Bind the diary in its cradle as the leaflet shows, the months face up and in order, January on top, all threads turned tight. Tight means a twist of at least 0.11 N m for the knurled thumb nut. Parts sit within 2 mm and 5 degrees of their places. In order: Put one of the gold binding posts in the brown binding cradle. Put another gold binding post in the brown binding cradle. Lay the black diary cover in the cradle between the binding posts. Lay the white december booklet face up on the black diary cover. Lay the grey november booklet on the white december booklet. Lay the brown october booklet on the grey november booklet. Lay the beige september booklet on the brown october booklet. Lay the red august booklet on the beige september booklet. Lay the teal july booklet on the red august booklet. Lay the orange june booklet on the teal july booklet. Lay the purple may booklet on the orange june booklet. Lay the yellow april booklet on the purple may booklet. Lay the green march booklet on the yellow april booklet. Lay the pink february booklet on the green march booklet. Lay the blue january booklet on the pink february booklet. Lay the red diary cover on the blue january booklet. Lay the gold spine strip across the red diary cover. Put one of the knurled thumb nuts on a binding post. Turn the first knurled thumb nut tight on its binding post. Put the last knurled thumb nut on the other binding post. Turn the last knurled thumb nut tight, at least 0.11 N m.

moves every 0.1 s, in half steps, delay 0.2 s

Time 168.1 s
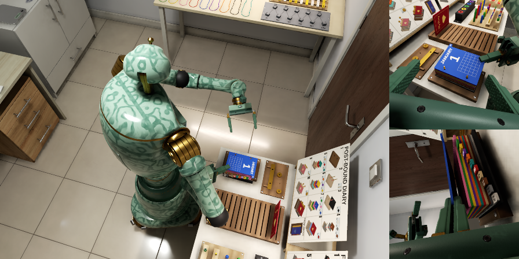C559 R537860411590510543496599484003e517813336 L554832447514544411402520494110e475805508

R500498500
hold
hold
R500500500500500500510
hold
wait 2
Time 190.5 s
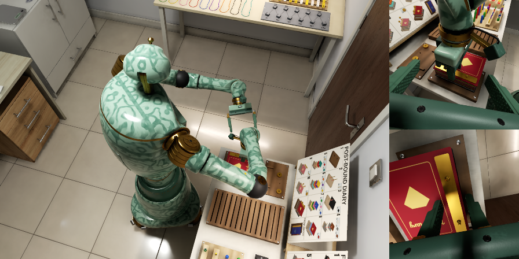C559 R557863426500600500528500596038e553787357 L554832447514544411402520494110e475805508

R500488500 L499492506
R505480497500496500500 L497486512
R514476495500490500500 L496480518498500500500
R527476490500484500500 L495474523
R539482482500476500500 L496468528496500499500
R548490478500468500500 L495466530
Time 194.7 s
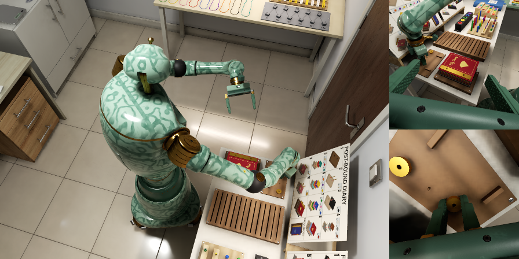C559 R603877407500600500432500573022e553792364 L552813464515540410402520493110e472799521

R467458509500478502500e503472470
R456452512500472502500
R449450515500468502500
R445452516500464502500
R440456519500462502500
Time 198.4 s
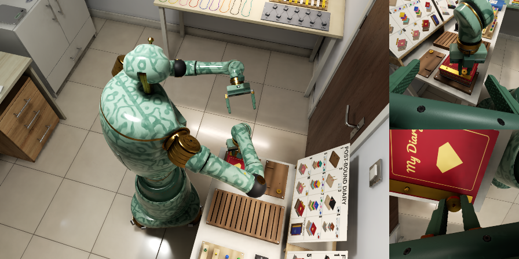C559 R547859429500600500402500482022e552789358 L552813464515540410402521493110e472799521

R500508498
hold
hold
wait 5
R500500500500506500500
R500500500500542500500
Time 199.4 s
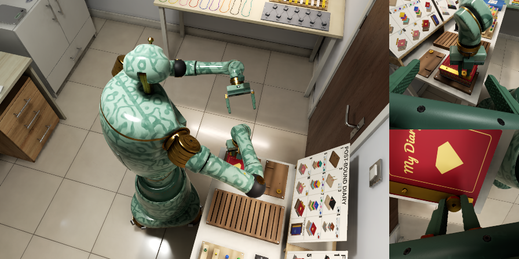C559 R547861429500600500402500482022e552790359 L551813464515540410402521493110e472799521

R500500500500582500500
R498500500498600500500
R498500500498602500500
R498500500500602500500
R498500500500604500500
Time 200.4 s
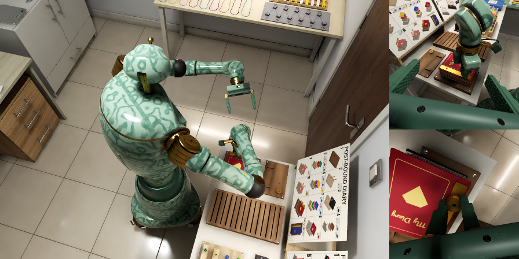C559 R547861429500600501483499599022e552791358 L552813464515540410402520493110e472799521

R498500501500604500500
R498500500500602500500
R498500500500602502500
R500500502500602502500
R500500502500602500500
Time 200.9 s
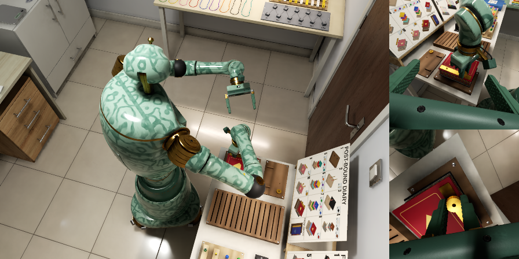C559 R547861429501600500564499577022e552791358 L552813464515540410402520493110e472799521

R498500501500602500500
R498500501500604500500
R500500500500604502500
R500500500500602502500
R500500500500602500500
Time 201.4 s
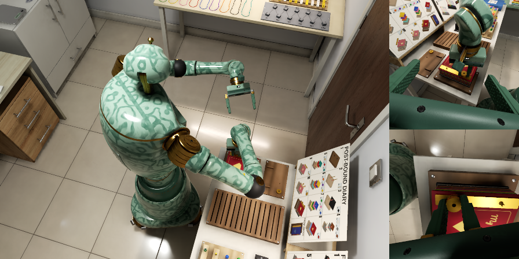C559 R547861429501600500600499490022e551791358 L552813464515540410402520493110e472799521

R498500500500602500500
R498500500500604500500
R500500500500604500500
R500500500500602500500
R500500500500604500500
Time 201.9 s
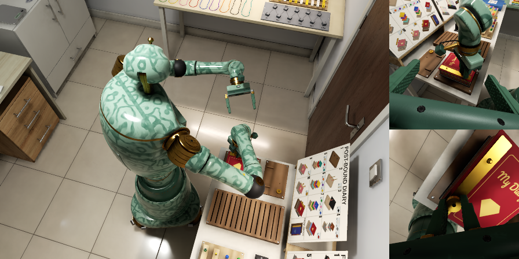C559 R547861429500600500548500412022e551791358 L551813464515540410402521493110e472799521

R500500500500602500500
R500500500500596500500
R500500500500560500500
hold
hold
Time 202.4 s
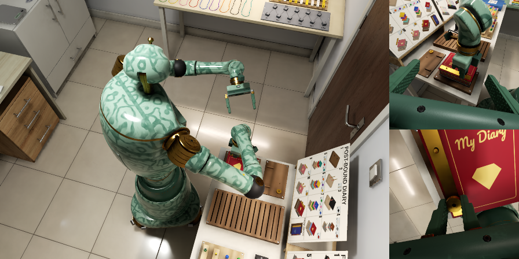C559 R547861429500600500452500412022e551792358 L551813464515540410402521493110e472799521

R500500500500500500500
hold
R500500500500492500513
R500500500500456500500
R498500500502418500500
R498498500502398500500
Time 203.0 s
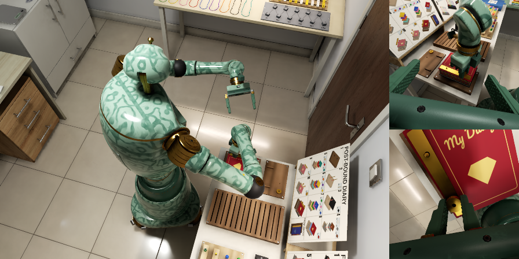C559 R547861429500600500451500413024e551792358 L551813464515540410402521493110e472799521

R498498500500394500500
R500498500500394500500
R500500502502394500500
R500500500502394500500
R498500500500396500500
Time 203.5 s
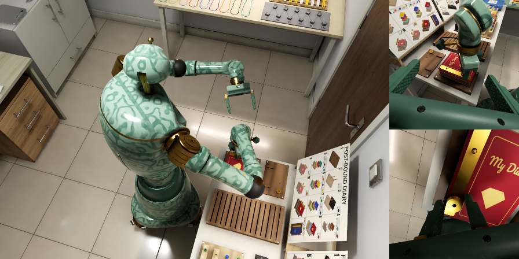C559 R547861429500600500537500407035e551792358 L551813464515540410402521493110e472799521

R498500500500396500500
R498500500500396500500
R500498498500396500500
R500498500502394500500
R498500500502394500500
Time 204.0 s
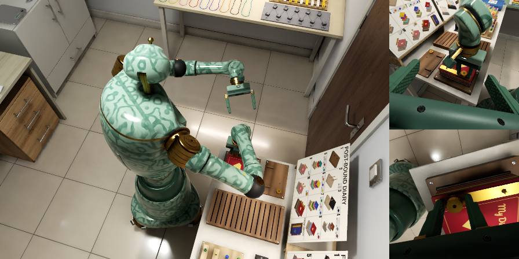C559 R547861429500600500598500480035e551791359 L552813464515540410402520493110e472799521

R498500500500396500500
R498498500500396500500
R500498500502394500500
R500498500502396500500
R500500500502396500500
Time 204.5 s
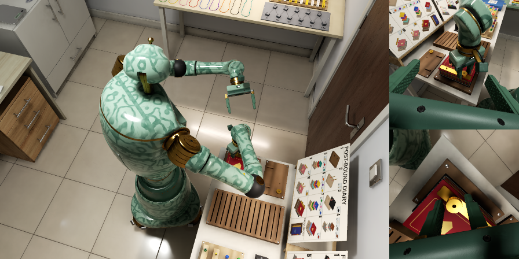C559 R547861429500600500570500571035e552791359 L551813464515540410402520493110e472799521

R500500500502394500500
R500500498502394499500
R500498498502396499500
R498498500500396500500
R498498500500394500500
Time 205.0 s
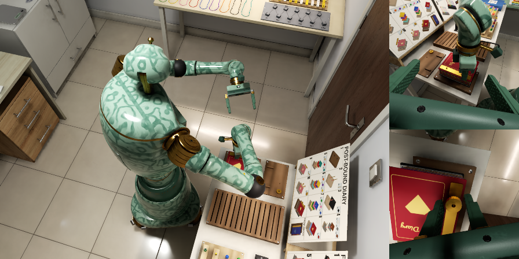C559 R547861429500600500469500595035e552791358 L552813464515540410402520493110e472799521

R500500500502394500500
R500500500502396500500
R498500500500396500500
R498498500500396500500
R500498500502402500500
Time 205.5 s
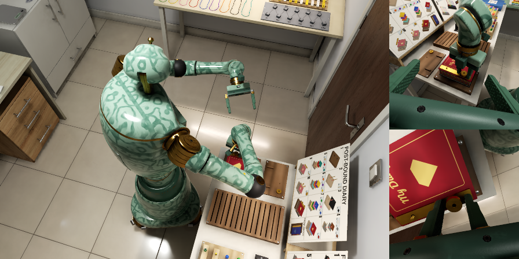C559 R547861429500600500407500536035e552790358 L551813464515540410402521493110e472799521

R500500500502440500500
R500500500500480500500
hold
R498498500500500500500
R498500500500508500465
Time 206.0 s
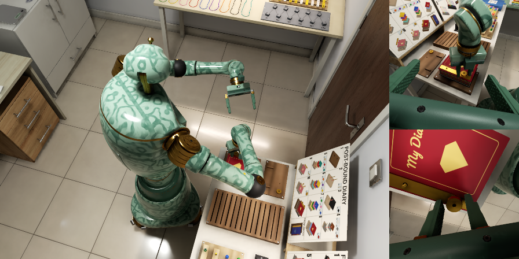C559 R547861429500600500405500470035e552790359 L552813464515540410402521493110e472799521

R499500498500544500500
R498500500500584500500
R498500500498602500500
R498498500498604500500
R498498500500606500500
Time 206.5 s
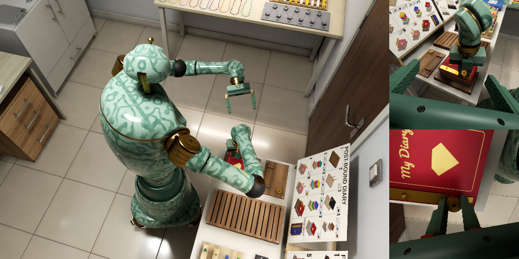C559 R547861429500600501400500502022e552790358 L552813464515540410402520493110e472799521

R498500500500606500500
R498500500498606501500
R498500500498606501500
R498498500498606500500
R498498500500604500500
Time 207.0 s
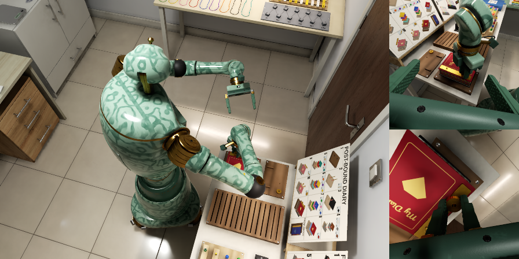C559 R547861429500600500447500585022e552791358 L552813464515540410402521493110e472799521

R498500500500606500500
R498498500498604501500
R498500500498604501500
R498500500500604502500
R498498500500606500500
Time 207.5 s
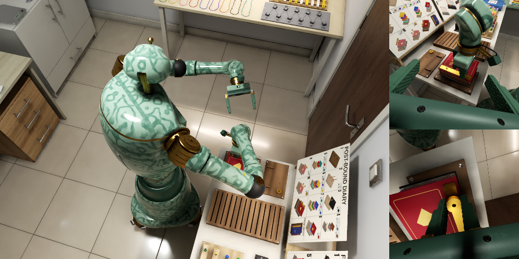C559 R547861429500600500551500586022e551791358 L552813464515540410402520493110e472799521

R498498501500606500500
R498500501500604502500
R498500501500606502500
R498498500500606502500
R498498500500604502500
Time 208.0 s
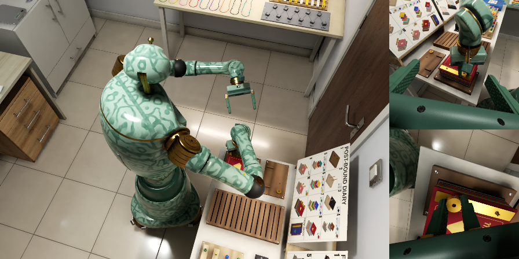C559 R547861429501600500599499515022e551791358 L552813464515540410402520493110e472799521

R498498501500604500500
R498500501500604500500
R498500500500604500500
R498498500500606502500
R498498500500606502500
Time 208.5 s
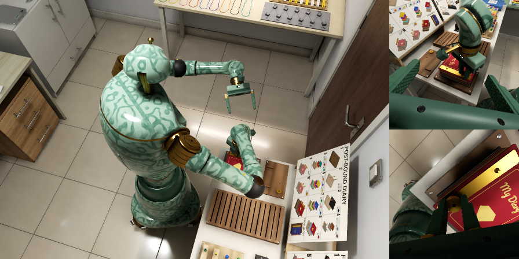C559 R547861429501600500559499419022e551792358 L551813464515540410402521493110e472799521

R498500500500606500500
R498498500500606500500
R498498500500598500500
R498498500500560500500
R498498500500522500500
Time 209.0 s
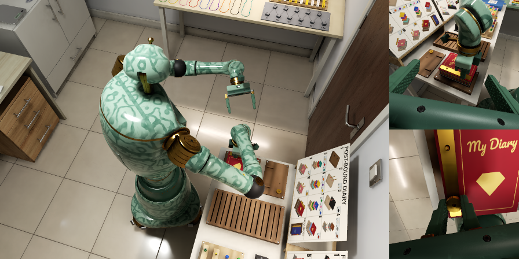C559 R547861429500600500473500404022e551792358 L551813464515540410402521493110e472799521

hold
hold
R500498500500456502513
R500498500501412502500
R500498500502396500500
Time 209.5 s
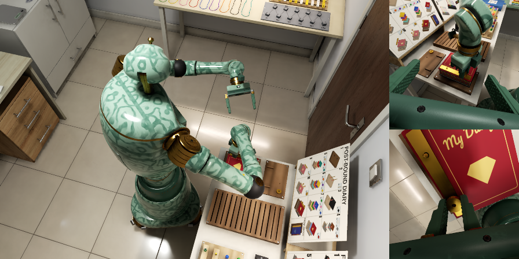C559 R547861429500600500448500414022e551792358 L552813464515540410402520493110e472799521

R498500500502394500500
R498500500500394500500
R500500500500394500500
R500500502500394500500
R498500500502396500500
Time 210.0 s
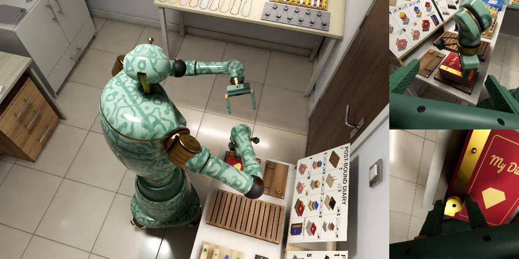C559 R547861429500600500546500411035e551792358 L552813464515540410402520493110e472799521

R498498500502394500500
R498498500500394500500
R500500500500394500500
R500500500502394500500
R498498500502396500500
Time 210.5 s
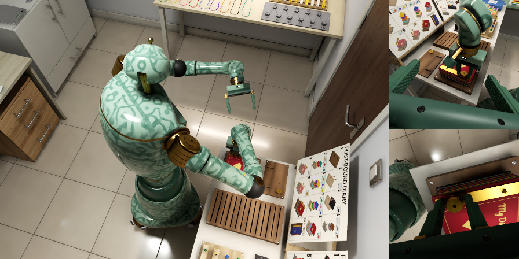C559 R547861429500600500600500490035e551791359 L551813464515540410402521493110e472799521

R498498500500394500500
R498500500500394498500
R500500500502394500500
R500500498502396500500
R500498498502396500500
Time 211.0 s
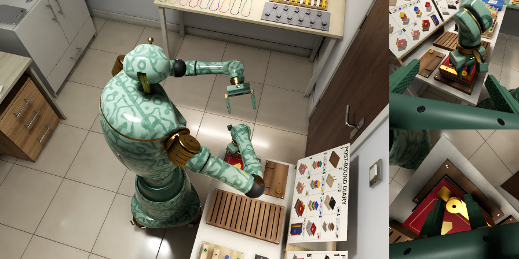C559 R547861429500600500570500572035e551791359 L551813464515540410402521493110e472799521

R498498500500394500500
R500498500500394500500
R500500500502396500500
R500500500502396500500
R499498498502394500500
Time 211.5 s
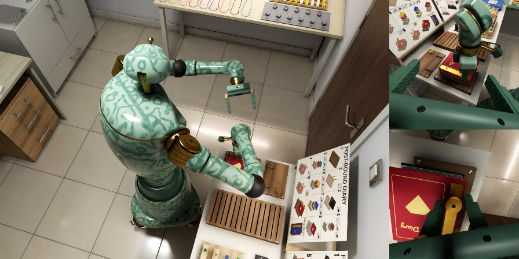C559 R547861429500600500478500597035e552791359 L551813464515540410402521493110e472799521

R498498500502394500500
R500500500502396500500
R500500500502396500500
R500500500502394500500
R500498500500400500500
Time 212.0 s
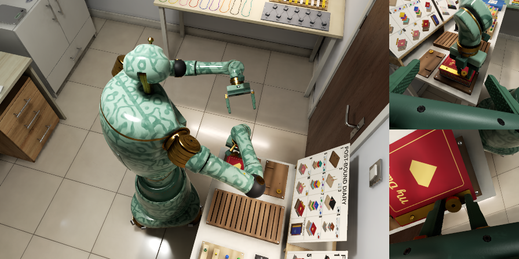C559 R547861429500600500403500526035e552790359 L551813464515540410402521493110e472799521

R500498500500438500500
R498500500
R499500498500498500500
hold
hold
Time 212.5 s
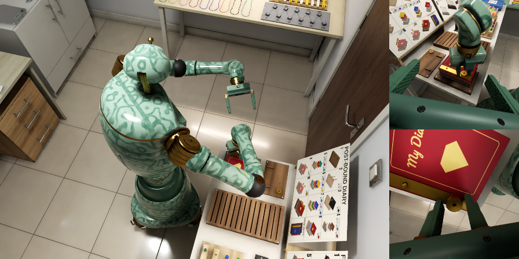C559 R547861429500600500405500469035e552790359 L552813464515540410402520493110e472799521

hold
R500500500500544500465
R498500500500588500500
R498498500500604498500
R498498501498606500500
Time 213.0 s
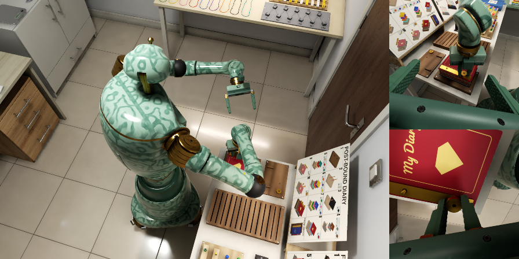C559 R547861429500600500400500491023e552790359 L551813464515540410402521493110e472799521

R498500501498604500500
R498500501500604500500
R498500500500604500500
R498500500500606500500
R498500501498606500500
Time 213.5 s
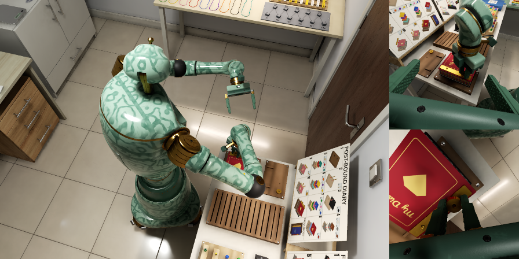C559 R547861429500600500446500584023e552791358 L552813464515540410402521493110e472799521

R498500501498606500500
R498498501500606500500
R498498500500606500500
R500498500500604502500
R500500500500606502500
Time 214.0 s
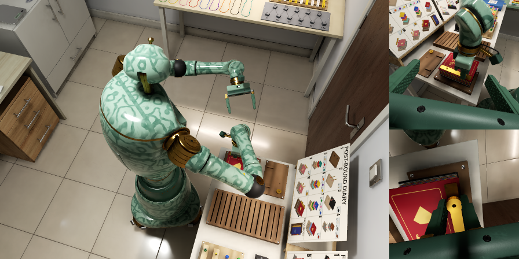C559 R547861429501600500532499595023e551791359 L552813464515540410402520493110e472799521

R498500500498606501500
R498498501498606500500
R498498501498606500500
R498498501500604502500
R498498500500604502500
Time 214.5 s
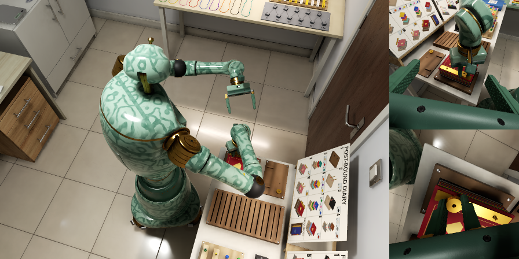C559 R547861429501600500599499515023e551792359 L552813464515540410402520493110e472799521

R498498500500606500500
R498500501500606500500
R500500500500606500500
R500498500502606500500
R498498500502606500500
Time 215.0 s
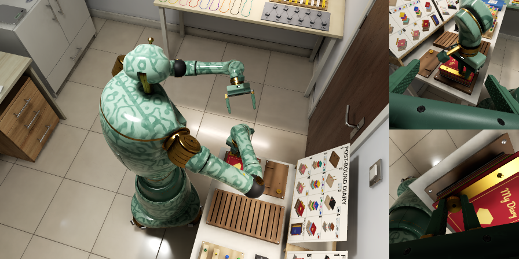C559 R547861429501600499574499432023e551792359 L551813464515540410402521493110e472799521

R498500500500606500500
R500500500500606500500
R500500500500606500500
R500498500500598500500
R498498500500560500500
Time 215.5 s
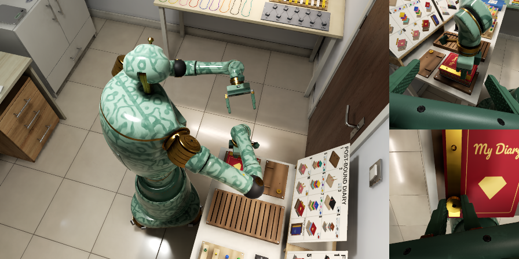C559 R547861429500600500483500401023e551792358 L551813464515540410402521493110e472799521

R498498500500522500500
hold
hold
R500498500500456500512
R500498500502412500500
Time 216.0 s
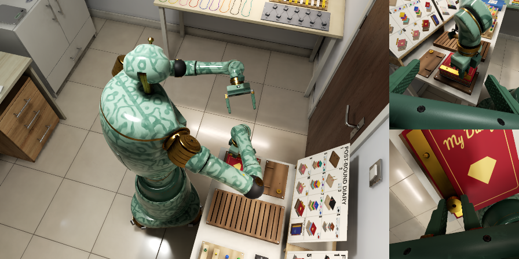C559 R547861429500600500448500414023e551792358 L552813464515540410402520493110e472799521

R500500502501396502500
R500500500500394500500
R498500500500394500500
R498498501500394500500
R500498502502394500500
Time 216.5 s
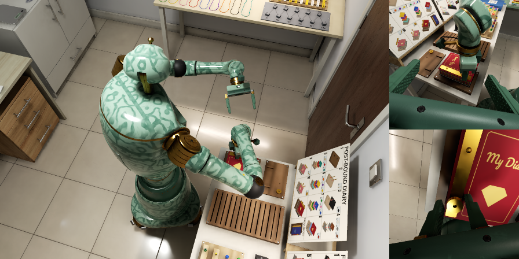C559 R547861429500600500527500404035e551792358 L552813464515540410402520493110e472799521

R500500500502394500500
R498500500500394500500
R498498500500396500500
R498498500500394500500
R498500500500396500500
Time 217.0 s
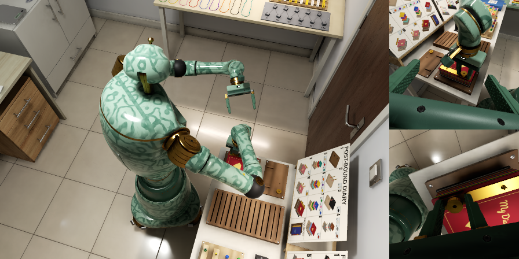C559 R547861430500600500598500480035e551792359 L552813464515540410402520493110e472799521

R498500500502394500500
R498500500502396500500
R499500498500396500500
R498498500500394500500
R498498500502394500500
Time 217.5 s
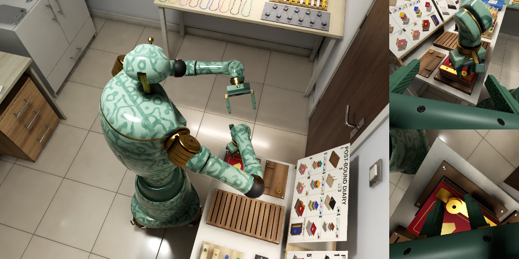C559 R547861429500600500577500564035e551792359 L552813464515540410402521493110e472799521

R500500500502394500500
R500500498502394500500
R500498498502394500500
R499498498502394500500
R500498500500396498500
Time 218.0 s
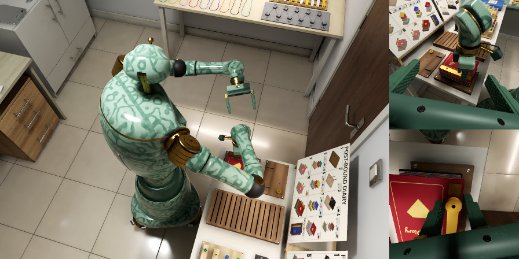C559 R547861429499600500478500598035e551791359 L552813464515540410402520493110e472799521

R500500500500396498500
R500500500502396500500
R500500498502396500500
R500498498502394500500
R500498500500394500500
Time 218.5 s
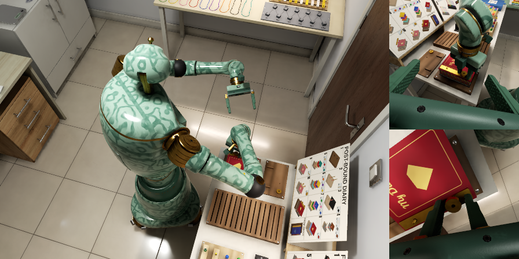C559 R547861429500600500411500545035e552791359 L551813464515540410402520493110e472799521

R500500500500402500500
R500500500500438500500
hold
hold
R498498500500500500500
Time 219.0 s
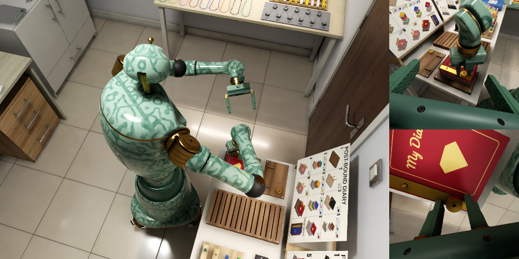C559 R547861429500600500405500470035e552790359 L552813464515540410402520493110e472799521

R498500500500508500465
R498500500500544500500
R498500500500584500500
R498498500500602500500
R498498500500606500500
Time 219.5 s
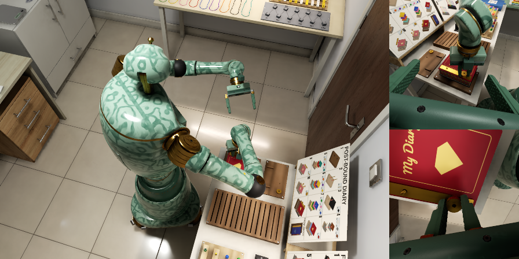C559 R547861429500600500400500491023e552790359 L552813464515540410402520493110e472799521

R498498500500606500500
R498498501498606500500
R498498501498604501500
R498498501500606500500
R498498501500606500500
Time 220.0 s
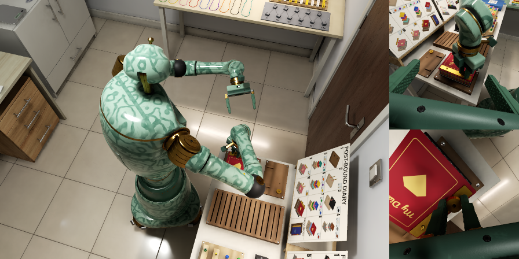C559 R547862429500600500438500579023e552791359 L552813464515540410402520493110e472799521

R498498501500604500500
R498498501500604500500
R498498501498606500500
R498498500498606501500
R498498500500606502500
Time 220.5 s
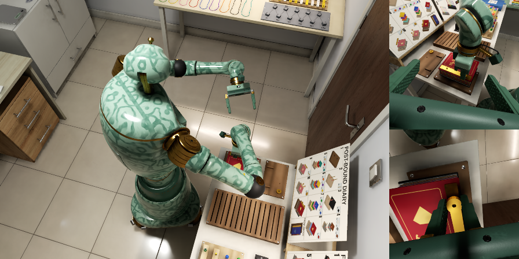C559 R547862429501600500532499595023e551791358 L552813464515540410402520493110e472799521

R498498500500604500500
R498498500498604500500
R500498500498606501500
R500500502500606502500
R498498501500604500500
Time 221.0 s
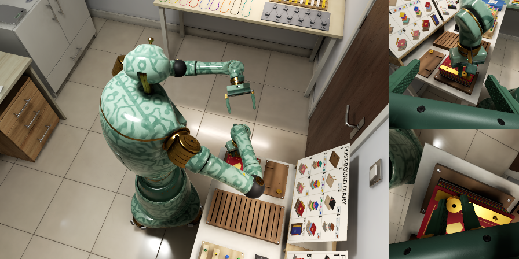C559 R547862429501600500597499525023e551792359 L552813464515540410402520493110e472799521

R498498500500606500500
R500498500500606500500
R500498500500606500500
R500498500500606500500
R498498500500604500500
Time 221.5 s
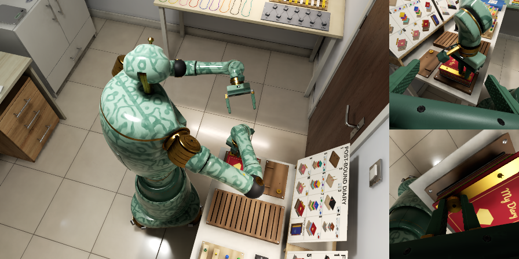C559 R547862429500600500566500425022e551792358 L551813464515540410402520493110e472799521

R498498500500604500500
R498498500500604500500
R500498500500606500500
R498498500500598500500
R498498500500560500500
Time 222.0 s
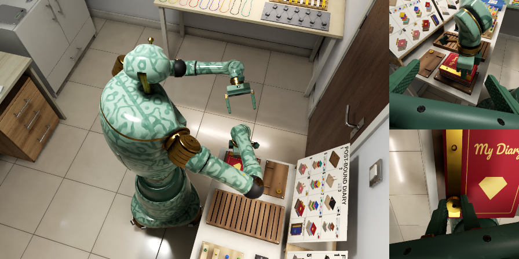C559 R547862429500600500474500404022e551792358 L552813464515540410402520493110e472799521

R498498500500522500500
hold
hold
R498498500500456502513
R500498500500412502500
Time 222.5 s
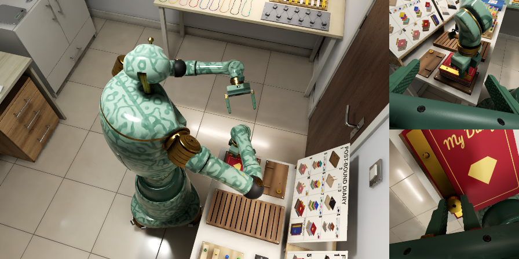C559 R547862429501600501448501414022e551793358 L552813464515540410402520493110e472799521

R500498500500394500500
R500500500500394500500
R498500501502394500500
R498500501502396500500
R500498500500396500500
